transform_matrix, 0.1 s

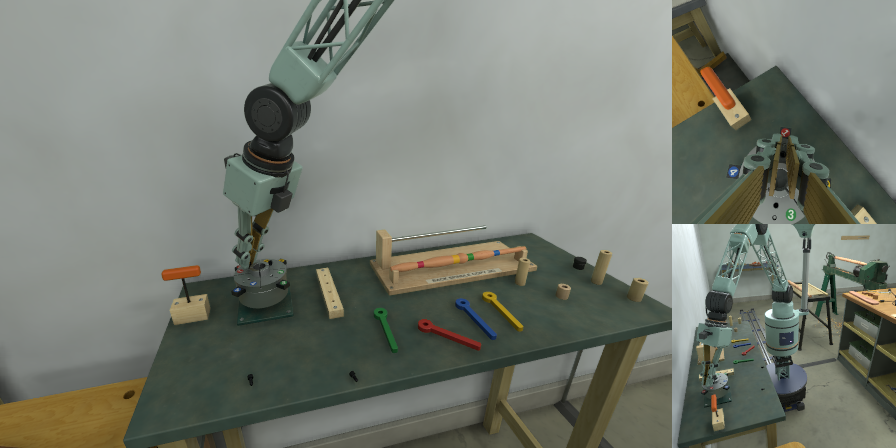R 775 -570 980, 30 -29 -91, -70 -71 0, 8. Base. Camera 699 93 1325, -17 -90 -40, -98 21 -4
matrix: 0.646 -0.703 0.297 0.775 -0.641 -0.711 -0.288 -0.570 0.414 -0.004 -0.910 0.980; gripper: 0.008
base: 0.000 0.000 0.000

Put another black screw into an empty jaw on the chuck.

matrix: 0.646 -0.703 0.297 0.775 -0.641 -0.711 -0.288 -0.570 0.414 -0.004 -0.910 0.979
